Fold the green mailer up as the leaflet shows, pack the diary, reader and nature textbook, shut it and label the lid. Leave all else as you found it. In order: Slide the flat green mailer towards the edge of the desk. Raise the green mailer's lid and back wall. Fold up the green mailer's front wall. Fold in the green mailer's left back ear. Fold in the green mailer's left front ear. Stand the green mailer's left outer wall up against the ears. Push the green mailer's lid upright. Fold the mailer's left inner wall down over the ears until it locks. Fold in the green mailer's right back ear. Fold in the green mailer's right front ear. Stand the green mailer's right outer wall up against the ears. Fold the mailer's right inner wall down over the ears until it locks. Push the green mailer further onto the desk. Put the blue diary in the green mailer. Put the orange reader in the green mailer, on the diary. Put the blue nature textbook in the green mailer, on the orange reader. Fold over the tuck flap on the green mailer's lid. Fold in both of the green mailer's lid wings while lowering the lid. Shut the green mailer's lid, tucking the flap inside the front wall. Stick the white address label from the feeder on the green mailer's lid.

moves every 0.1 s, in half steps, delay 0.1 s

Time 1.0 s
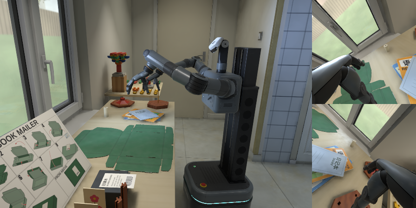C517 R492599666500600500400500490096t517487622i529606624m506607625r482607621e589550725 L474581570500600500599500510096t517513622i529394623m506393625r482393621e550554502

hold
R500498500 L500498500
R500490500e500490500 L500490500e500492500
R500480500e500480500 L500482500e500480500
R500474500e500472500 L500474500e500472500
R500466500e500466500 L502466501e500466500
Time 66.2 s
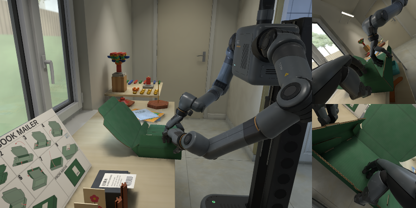C517 R529632511524597499403524501061t517508624i527589624m506582624r485578621e603574579 L521618466480585549531553421039t517482623i526427624m506425625r485424621e592539381

L482518534494530498500i501490501
L486524532493528500500
L489528527494526498500
L491528518494524498500
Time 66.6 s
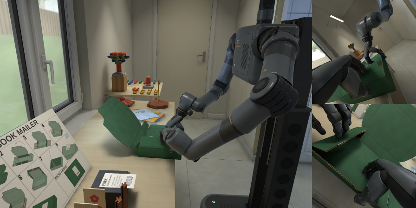C517 R529632511524597499403524501061t517508624i527589624m506582624r485578621e603574579 L518621471492587548512549414042t517482623i526422625m506425625r485424621e577538387

L491522506493520500500
L492516491490516500500i500505500
L488508479490512500500i499507500
L488502473491508498500
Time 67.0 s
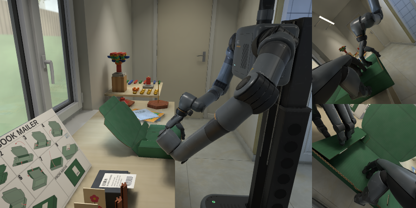C517 R529632511524597498403524501061t517508624i527589624m506582624r485578621e603574579 L516624472500590544498544410044t517482623i527420625m506422625r485424621e567537392

L489504474m500504500
L493510482496502499500
Li500502500m500504500
Lm500504499
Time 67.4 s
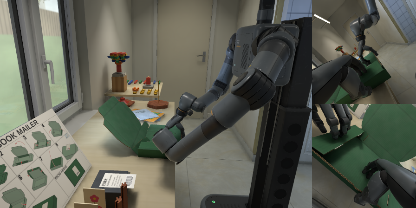C517 R529632511524597498403524501061t517508624i527589624m506582624r485578621e603574579 L515624467502591541495541409042t517482623i526424625m506423625r485424621e566536392

Lm500504500
hold
Ri499495501 Lm500503500
Rt500498500i500498501m500504500r500505501
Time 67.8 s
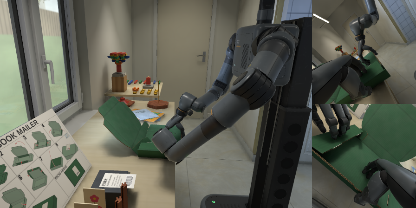C517 R529632511524597498403524501061t517508624i527589624m506582624r485578621e603574579 L515624467502591540495540409040t517482623i526425625m506426625r485424621e566535392

R513526502t500492500i500503501m500510500r499513501
Rt500489500i501507501m500514500r498518500 Lm500501500
Rt500490500i501508501m500511500r499515499
Ri501509500m500510500
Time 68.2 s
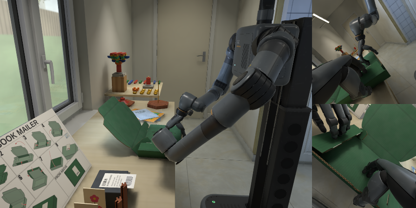C517 R530632511524597498403524501072t517501624i528591625m506589624r484589622e603574579 L515624467502591540495540409039t517482623i526426625m506426624r485424621e566535392

Ri501509499m500509500 Lm500500501
Ri501510499m500509500 Lm500499500
R506528502i501511498m500509500 Li500499499
R505514504i501511498m500509500 Li500499500
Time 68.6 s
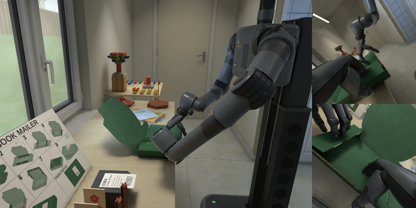C517 R530632511524597499403524501082t517495624i528592626m506595624r483598621e603574579 L515624467502592540495540409039t517482623i526426625m506426625r485424621e566535392

R505496504i501512497
R500474503m500507501
R498454503i500498500 Li500501500m500500501
R497444500i499494501m500496500e485494506
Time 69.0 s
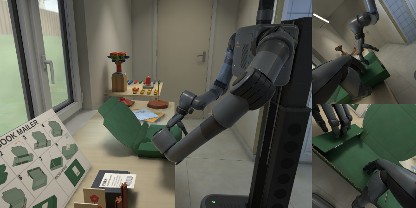C517 R531629512528596499404528501092t517495624i529604624m506603624r483598621e603574579 L515624467502591540495541409041t517482623i526424625m506425624r485424621e567535391

R492444501500500500500m500494500
R468446509500498507500m500494500
R448450516500498513500
R434450521501498516500i500499500
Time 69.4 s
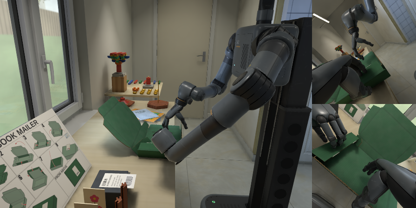C517 R526615513525597499403525500086t517496624i528598624m506598625r483598621e598572581 L515624467502591540495540409040t517482623i526425625m506425625r485424621e566535392

R428452523501498518500
R425452523500498520500
R425452523500500520500
R423452522500500520500e466480512
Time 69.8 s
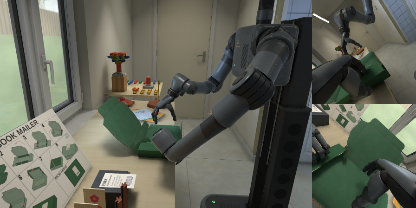C517 R510604518511599500401511499085t517496624i528597624m506598625r483598621e591569583 L515624467502591540495540409040t517482623i526425625m506425625r485424621e566535392

R423452522500498520500
R423452522499498522500
R425452523499498522500
R425452523500498520500
